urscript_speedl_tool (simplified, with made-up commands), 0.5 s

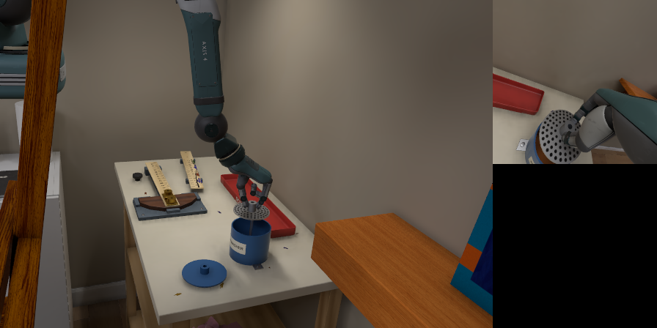R 56 468 954, 0 99 13, 100 0 -6, 8, tips 15 30 124, 16 59 126, 7 45 63. Camera 618, 3 36 93, 100 -8 0

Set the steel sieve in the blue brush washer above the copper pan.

speedl(in_tool([-0.003, 0.002, 0.004, 0.01, 0.01, 0.01]), a=5)
rq_move(255)
set_thumb([-0.002, -0.016, 0.006])
set_index([-0.003, 0.016, 0.006])
set_middle([0.000, 0.000, 0.000])
